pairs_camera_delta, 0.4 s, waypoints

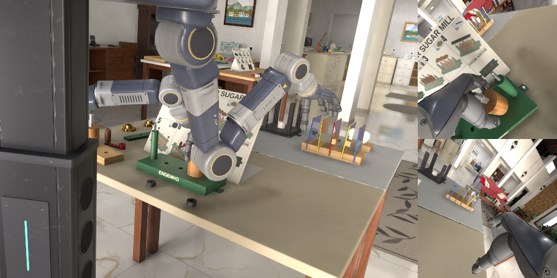R 319 -57 1078, 18 86 48, 74 -44 51, 96, tips 15 -12 123, 21 106 124, 4 106 125, -13 107 122, -28 104 102. L -34 51 1125, -10 95 30, -68 16 -72, 72, tips 15 -3 125, 24 -90 125, 7 -90 125, -10 -40 66, -22 -39 59. Base. Camera 479, 10 -95 -30

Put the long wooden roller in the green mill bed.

R: position x=+0 y=+0 z=+0 | L: position x=-1 y=-28 z=-6 grip=+15 thumb thumb_x=+0 thumb_y=+8 thumb_z=+0 index index_x=+0 index_y=-8 index_z=+0 middle middle_x=+0 middle_y=-8 middle_z=+0 ring ring_x=+0 ring_y=+0 ring_z=+0 little little_x=+0 little_y=+0 little_z=+0 | base forward=+0 left=+0 turn_left=+0.0
